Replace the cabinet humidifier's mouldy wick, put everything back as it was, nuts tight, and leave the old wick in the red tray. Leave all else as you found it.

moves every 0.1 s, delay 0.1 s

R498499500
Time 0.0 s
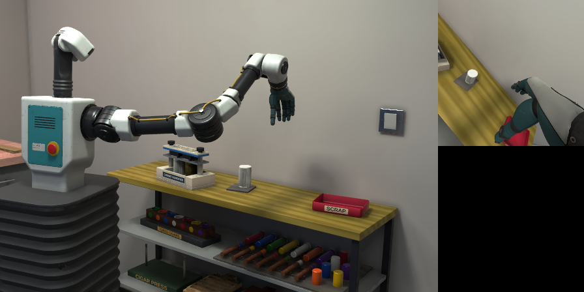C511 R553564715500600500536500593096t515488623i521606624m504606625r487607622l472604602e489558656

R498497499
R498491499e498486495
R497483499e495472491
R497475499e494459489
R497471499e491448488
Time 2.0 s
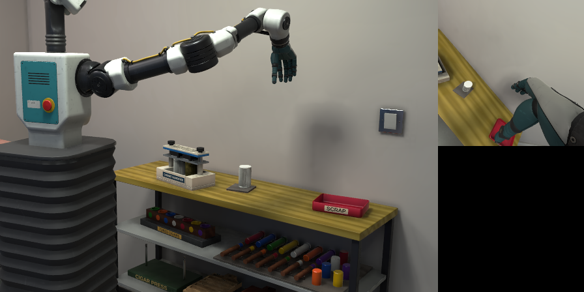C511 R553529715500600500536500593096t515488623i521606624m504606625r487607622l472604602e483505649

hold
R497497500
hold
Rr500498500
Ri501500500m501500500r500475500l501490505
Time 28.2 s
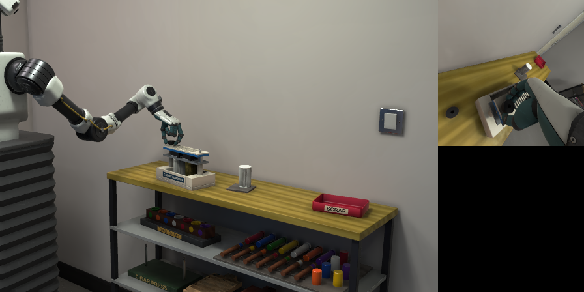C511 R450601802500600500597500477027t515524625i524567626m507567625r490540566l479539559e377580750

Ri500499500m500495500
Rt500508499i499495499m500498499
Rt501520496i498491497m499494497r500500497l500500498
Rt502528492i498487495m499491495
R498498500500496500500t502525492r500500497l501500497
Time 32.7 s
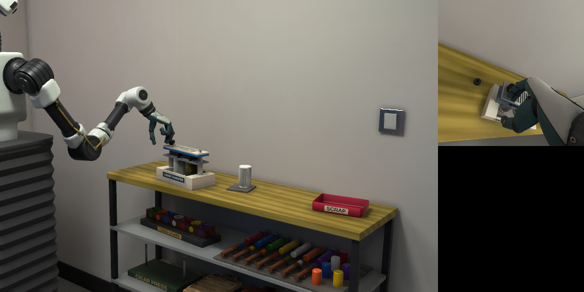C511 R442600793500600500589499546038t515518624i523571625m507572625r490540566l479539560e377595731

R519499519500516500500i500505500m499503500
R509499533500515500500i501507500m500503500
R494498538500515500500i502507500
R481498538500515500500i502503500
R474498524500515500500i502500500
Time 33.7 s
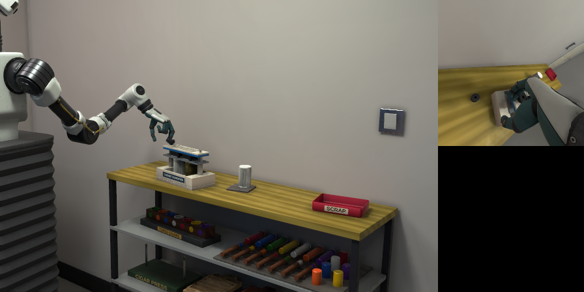C511 R441600812500600500600500496041t515518624i524576625m506573625r490540566l479539560e371580753

R534498479500515500500m500502500
R517497467500514500500m500502500
R502497473500509500500
R497496487
hold
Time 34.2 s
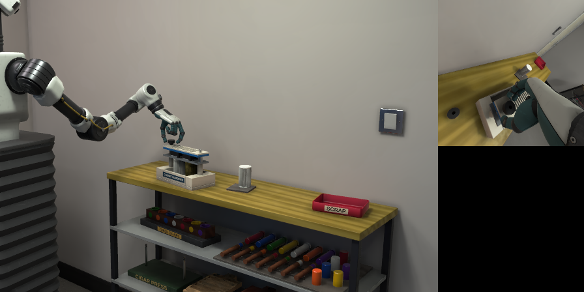C511 R450600802500600500597500478042t515518624i524576625m506575625r490540566l479539560e377579750

hold
hold
hold
R500497499t500505500i500496500m500495500
hold
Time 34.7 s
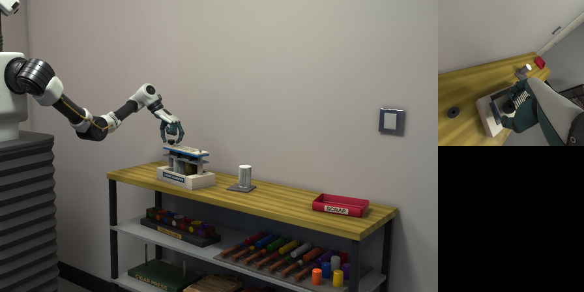C511 R450600803500600500598500478041t515519624i524575625m506575625r490540566l479539560e377579750

R499498499i500496500m500495500
Rt500504500i500496500m500495500
Rt500504500i500496500m500495500
R499499499t500504500i500496500m500495500
Rt500504500i500496500m500495500
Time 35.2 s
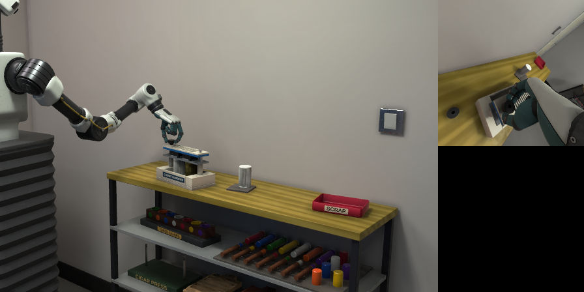C511 R450600802500600500598500478027t515525624i524568625m506567625r490540566l479539560e378579750

R499499499500497500500t500499500i500496500m501500500
R499499500500478500500i500496500m500501500
R499499500500456500500i500495500
R498498499500442500500t500504499i499500500m500498499
R498498499501439499500t501510498i499499499m500495498r500500499l500500499
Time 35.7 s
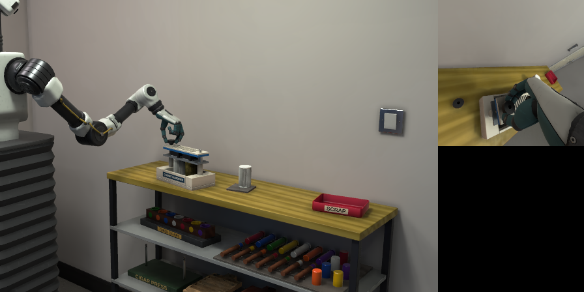C511 R451600803500600499597501524026t515524625i524564626m506566625r490540566l479539560e379586743

R498498499501438499500t501515497i499496499m500493498r500500497l501500497
R499498499500438500500t501515496i499493498m499493498
R499497500500438500500r500500497
R499498500500438500500t500514497i499492498m500493498r500500497l501500497
R499498499501438500500
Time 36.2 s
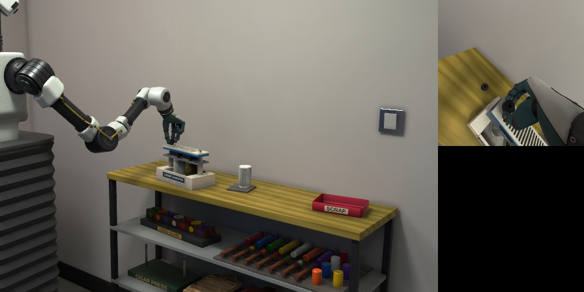C511 R450600803501600499530501595023t516527624i524565625m506565625r490540562l479539556e395585728

R499497499501442501500t499514497i499493498r500500497
R499495500501461501500r500500497l500500498
R499493500
R498493500500496500500
Rt500514496m499493497r500501498l500501498
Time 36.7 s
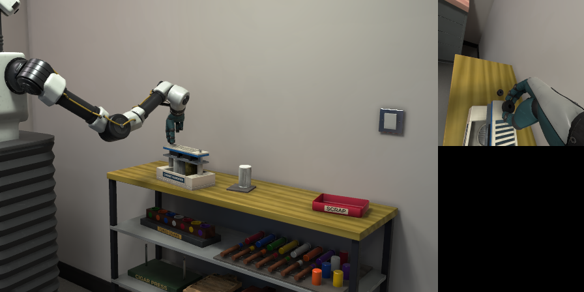C511 R451599803500600500476500597023t515527625i524564625m507565626r490540559l479539553e403575730

Rt500509498i499496499m499494498
hold
Rm500495498r499501499l500501499
hold
hold
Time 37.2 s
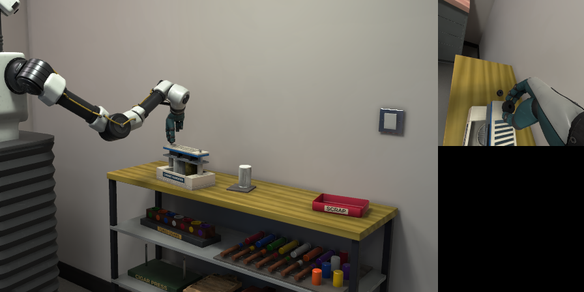C511 R450599803500600500476500597023t515526625i524564625m506565625r490541557l479541551e403575730

Rr500502499l500501500
R498498500
hold
hold
R498492500
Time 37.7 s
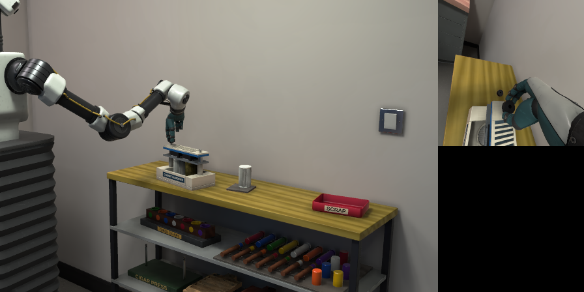C511 R450599803500600500476500597023t515526625i524564625m506565625r490543556l478542551e403575730

R498487500
R495486502500499500500
R489493504500498500500
R478503510500498500500
R468513516500498500500
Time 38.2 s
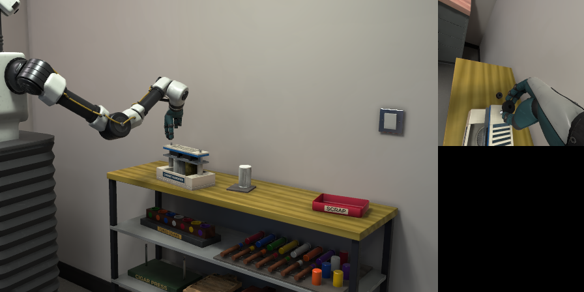C511 R447596805500600500474500597023t515526625i524564625m506565625r490543556l478542551e401575732

R459521522500498500500
R456524524500497500500
R454526525500497500500
R454526525500497500500
R454527525500497500500
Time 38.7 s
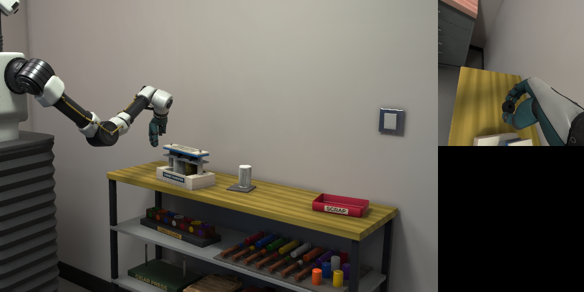C511 R427608816500600500470500595023t515526625i524564625m506565625r490543556l478542551e386584739

R455527524
R456530524500498500500
R458532522500497499500
R467535517500497499500
R477537512501497500500
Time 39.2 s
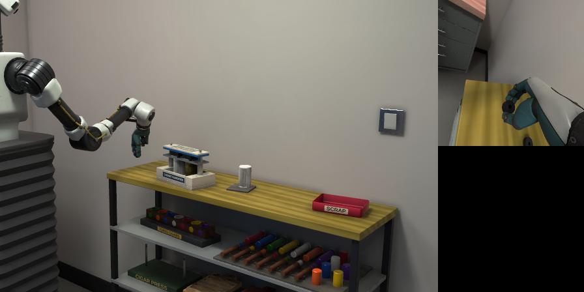C511 R407623827500600499465501594023t515526625i524564625m506565625r490543556l478542551e370588745

R489536505501498500500
R496530502501498500500
R499522499
R499513499
R499506499
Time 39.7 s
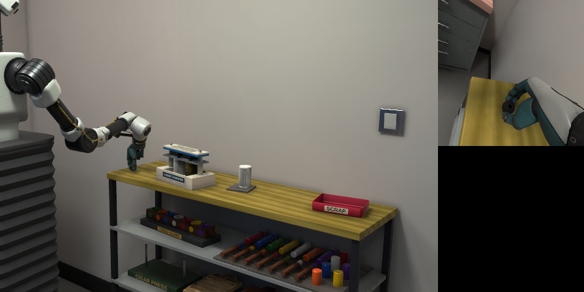C511 R405637828500600500463500593023t515526625i524564625m506565625r490543556l478542551e369590744

R498501500
Rt499511497
Rt499512497i499495499m500494498
Rt500514496i499494498m500493497
Rt500507499i500497499m500497499
R499501500t501500500i500501500m500500501
Rt500498500i500503500m500502500
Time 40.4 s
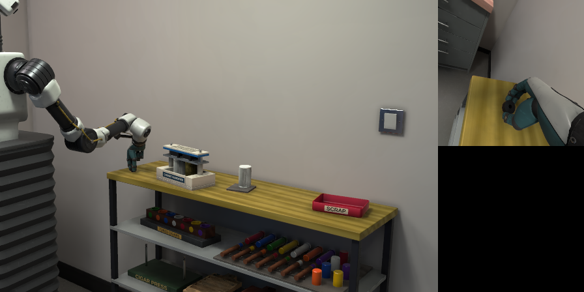C511 R405638829500600500463500593024t515526625i524564625m506565625r490543556l478542551e369589744

R499500499t500496500i500505500m500505500
R499495499t500491500i500511500m500511500r500499502l500499501
R499487499t500479500i500522501m500522500r500497503l500500503
R499476499500503500500t500478500i500523500m500523500r500499505l500499504
R498466499500507500500r500499503l501497504
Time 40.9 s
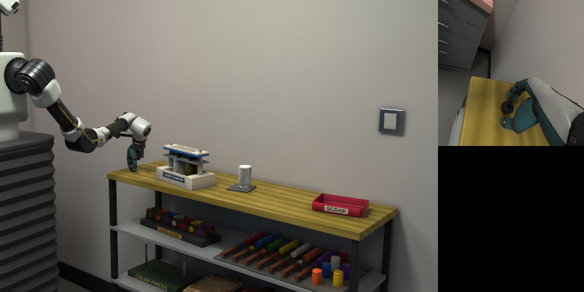C511 R405634828500600500464500593064t515507625i524586626m506586626r490541559l478541554e368590744

R498462499500511500500t500494499r500501505l501498505
R499466499500513500500r500499505
R504472496499516500500i500501500
R512473491500518500500r500500502l500500502
R521472484500520500500r500500501
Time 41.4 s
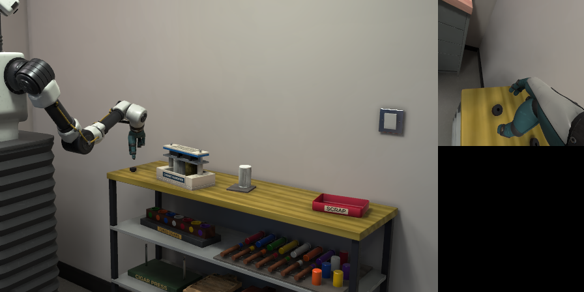C511 R407619827500600500486500599077t515501624i524593625m506593625r490540565l479539559e366591744

R530472477500520500500
R536472473500520500500
R541473470500518500500
R543474468500516500500
R544477468500514500500
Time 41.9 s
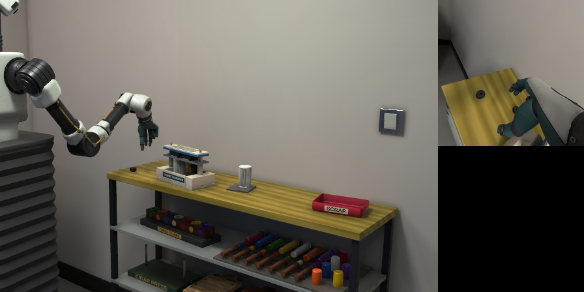C511 R425607814500600501518499598077t515501624i524593625m506593625r490540566l478539560e376592736

R545478467500514499500
R545479467500513499500
R545480467500513500500
R546481467500514500500
R545483467500516500500
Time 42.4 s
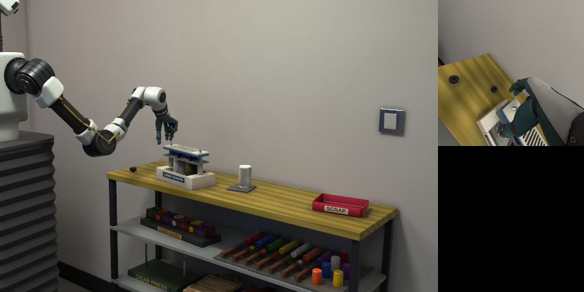C511 R447598799500600501540499592077t515501624i524593625m506593625r490540566l478539560e393588724

R544486467500518500500
R539490471500520500500
R531496476500521499500
R521502484500519499500
R511506490500517499500
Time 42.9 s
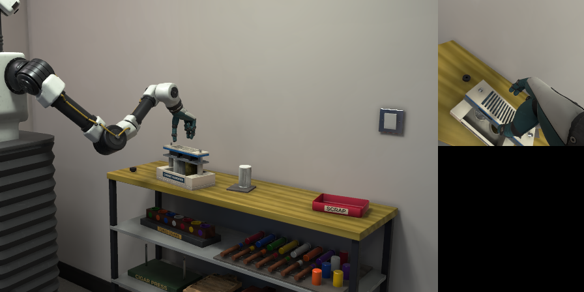C511 R465595786501600501567499575077t515501624i524593625m506593625r490540566l478539560e401585716

R504506496500512500500
R500503499
hold
hold
hold
R499506499
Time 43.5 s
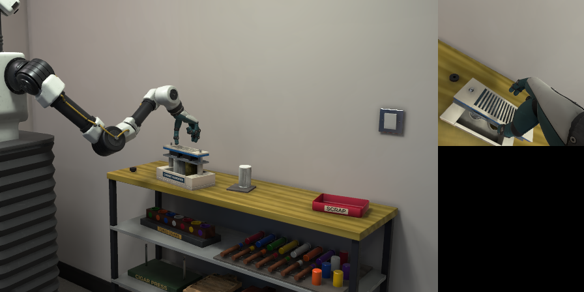C511 R467597785501600501574499567077t515501624i524593625m506593625r490540566l478539560e400586717

R499514499
R498519500
R498517500
R499513500
R499509499
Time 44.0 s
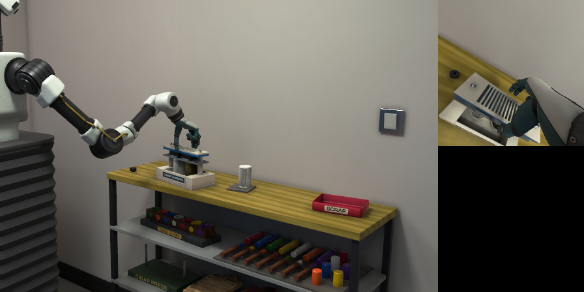C511 R467605785501600501574499567077t515501624i524593625m506593625r490540566l478539560e398588715

hold
R498500500
hold
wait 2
Rt500507500i500494500m500495500
hold
